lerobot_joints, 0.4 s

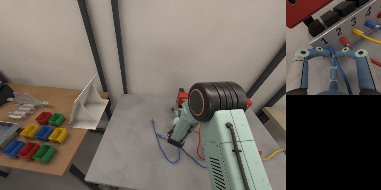R joints -14 46 121 -149 61 -41, 591 37 916, 89 -24 -39, -46 -48 -74, 11, tips 0 -17 132, 11 7 132, -8 6 132. Torso joints 304. Base. Camera 51 222 1565, 75 11 -66, 14 -99 0
{"j1.pos": -13.9, "j2.pos": 46.4, "j3.pos": 121.1, "j4.pos": -148.5, "j5.pos": 61.3, "j6.pos": -41.3, "grip.pos": 8, "thumb_x.pos": 0.0, "thumb_y.pos": -17.4, "thumb_z.pos": 131.9, "index_x.pos": 11.2, "index_y.pos": 6.9, "index_z.pos": 132.1, "middle_x.pos": -8.4, "middle_y.pos": 6.3, "middle_z.pos": 132.4, "t1.pos": 304.5, "forward.pos": 0.0, "left.pos": 0.0, "turn_left.pos": 0.0}

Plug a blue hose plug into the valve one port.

{"j1.pos": -13.9, "j2.pos": 47.1, "j3.pos": 119.0, "j4.pos": -148.3, "j5.pos": 60.3, "j6.pos": -42.1, "grip.pos": 0, "thumb_x.pos": 0.0, "thumb_y.pos": 2.0, "thumb_z.pos": 118.6, "index_x.pos": -13.9, "index_y.pos": -7.7, "index_z.pos": 108.1, "middle_x.pos": 14.4, "middle_y.pos": -8.5, "middle_z.pos": 108.2, "t1.pos": 304.8, "forward.pos": 0.2, "left.pos": 0.0, "turn_left.pos": 0.0}
